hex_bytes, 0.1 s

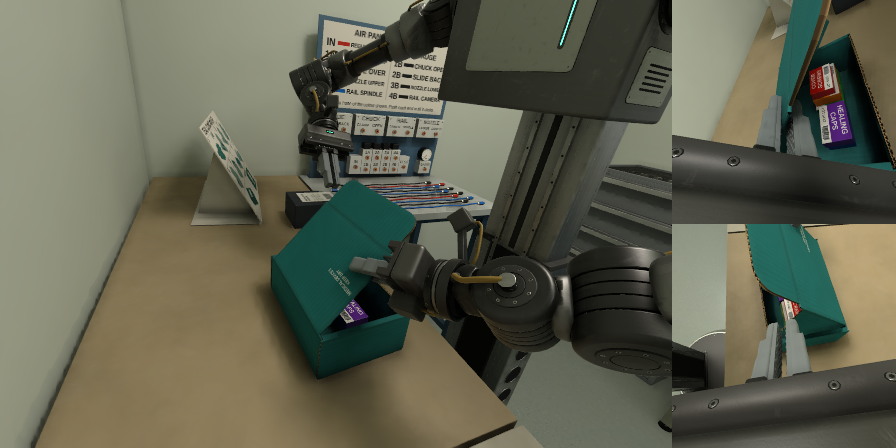R 9 182 618, 21 66 -73, -90 -17 -41, 7. L 62 243 392, -65 30 70, 65 70 30, 8. Base. Camera 394, 4 41 91, 100 -10 0

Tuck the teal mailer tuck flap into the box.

8EF80B8378467C0827FFF800800800800800800FEE800800800
